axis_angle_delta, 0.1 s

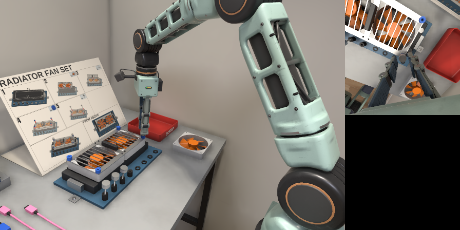R 547 -124 113, 0 0 -100, 79 -61 0, 30. Base. Camera 54 441 505, 51 -75 -42, -80 -59 9

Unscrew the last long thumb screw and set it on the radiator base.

position: 0.0 0.0 -0.4; rotation: 0.00 0.00 -1.00 27.1
